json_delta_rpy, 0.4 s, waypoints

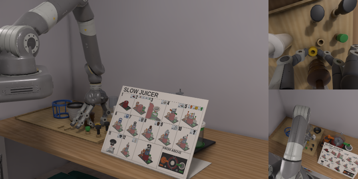R 406 376 33, -1 -7 -100, -96 -27 3, 27, tips 0 -27 176, 30 121 160, 0 23 178, -30 121 160. Base. Camera 63 -1300 595, 30 93 -22, 95 -31 -2

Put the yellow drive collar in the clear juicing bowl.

{"arm": {"position": {"x": -1.2, "y": -0.9, "z": -1.8}, "rotation": {"roll": -0.2, "pitch": 0.4, "yaw": 0.0}, "grip": 0.06, "thumb": {"thumb_x": 0.0, "thumb_y": 15.0, "thumb_z": -5.0}, "index": {"index_x": 0.0, "index_y": -10.3, "index_z": 8.3}, "middle": {"middle_x": 0.0, "middle_y": -21.0, "middle_z": -8.0}, "ring": {"ring_x": 0.0, "ring_y": -11.6, "ring_z": 9.1}}, "base": {"forward": -0.1, "left": 0.0, "turn_left": 0.0}}
